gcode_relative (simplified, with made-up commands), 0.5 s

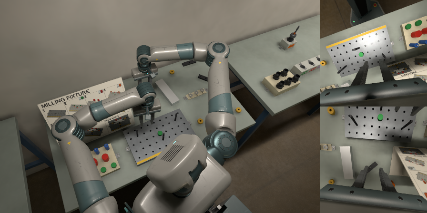R 601 -301 158, 0 0 -100, 33 94 0, 42. L 424 -168 159, 1 0 -100, 43 90 0, 41. Base. Camera -5 166 1136, 39 -39 -83, -66 -75 4

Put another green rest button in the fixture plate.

T2 G91 G1 X89.4 Y105.7 Z1.8
